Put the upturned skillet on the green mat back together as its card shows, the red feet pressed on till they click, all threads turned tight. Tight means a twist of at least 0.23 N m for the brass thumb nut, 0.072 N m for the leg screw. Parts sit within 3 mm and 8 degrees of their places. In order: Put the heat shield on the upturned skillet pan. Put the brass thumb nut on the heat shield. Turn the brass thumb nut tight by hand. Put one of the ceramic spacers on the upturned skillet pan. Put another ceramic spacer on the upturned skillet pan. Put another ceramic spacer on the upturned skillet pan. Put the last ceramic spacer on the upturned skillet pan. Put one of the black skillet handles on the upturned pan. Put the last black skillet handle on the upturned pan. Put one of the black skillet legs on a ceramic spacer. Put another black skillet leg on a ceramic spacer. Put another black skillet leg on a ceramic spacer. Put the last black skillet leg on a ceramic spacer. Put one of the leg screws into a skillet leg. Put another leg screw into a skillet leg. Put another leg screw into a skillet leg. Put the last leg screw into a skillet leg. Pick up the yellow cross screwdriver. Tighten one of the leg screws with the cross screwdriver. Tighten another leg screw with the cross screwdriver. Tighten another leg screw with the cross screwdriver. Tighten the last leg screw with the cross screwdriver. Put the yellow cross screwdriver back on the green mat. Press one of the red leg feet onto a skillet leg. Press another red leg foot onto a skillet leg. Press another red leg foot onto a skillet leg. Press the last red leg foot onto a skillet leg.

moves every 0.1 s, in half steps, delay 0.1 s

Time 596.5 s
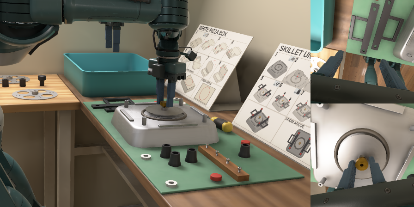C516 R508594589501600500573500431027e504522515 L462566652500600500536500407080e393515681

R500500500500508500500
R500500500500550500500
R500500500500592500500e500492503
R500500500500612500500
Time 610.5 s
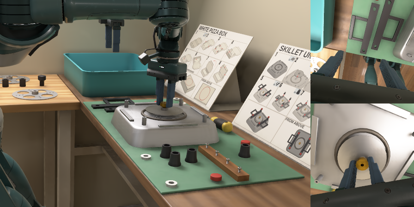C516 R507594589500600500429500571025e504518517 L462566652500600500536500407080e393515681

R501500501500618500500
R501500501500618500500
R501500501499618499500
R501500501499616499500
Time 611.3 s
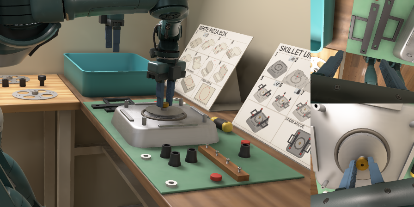C516 R507594589500600501582499558025e503514518 L462566652500600500536500407080e393515681

R500500500500526500500
hold
hold
R500500500500500500511
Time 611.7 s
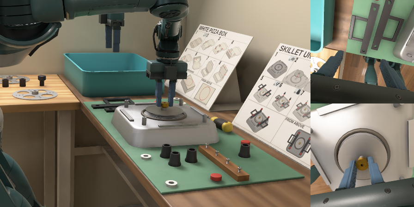C516 R508594589500600501595499530025e503513518 L462566652500600500536500407080e393515681

hold
hold
hold
R500500500500492500500
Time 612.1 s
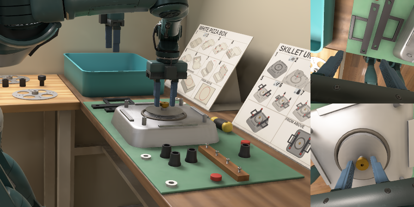C516 R508594589500600501595499530036e503513518 L462566652500600500536500407080e393515681

R500500500500452500500
R501500499500408500500
R501502499500386500500
R500500500500382500500
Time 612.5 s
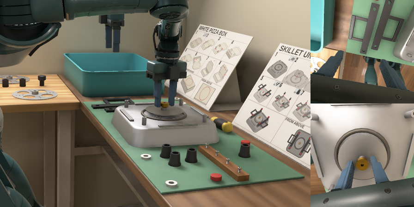C516 R508594589500600501580500561036e503515518 L462566652500600500536500407080e393515681

R500500500500382500500
R500500500500384500500
R500500500500384500500
R500500500500382500500
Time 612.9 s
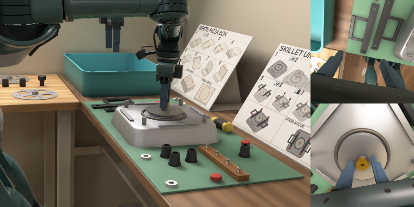C516 R508594589500600500505500600036e504517517 L462566652500600500536500407080e393515681

R500500500500382500500
R500500500500382500500
R501500499500384500500
R500500500500384500500e500500497
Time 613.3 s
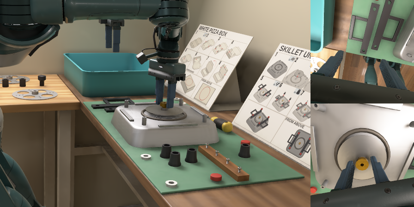C516 R508594589500600499426500568036e504519517 L462566652500600500536500407080e393515681

R500500500500382500500
R499500501500382500500
R500500500500384500500
R500500500500384500500
